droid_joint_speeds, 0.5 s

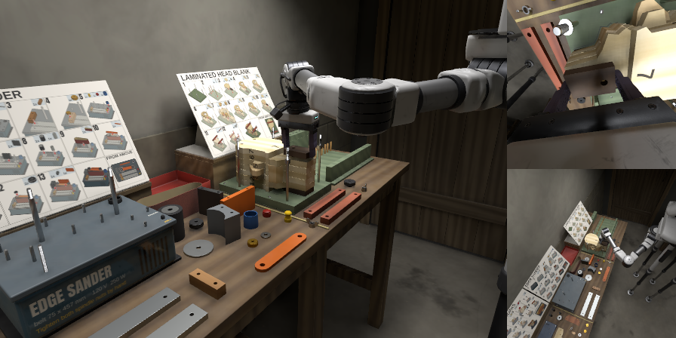R joints -72 86 85 114 87 91 -136, 679 100 959, 1 -11 -99, 100 8 0, 78. Torso joints 687. Base. Camera 114 919 1248, 64 -70 -33, -74 -67 -2

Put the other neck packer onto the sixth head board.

[-0.01, -0.01, 0.02, 0.01, 0.02, -0.01, 0.00, 0.19, 0.000, 0.000, 0.000, 0.000]
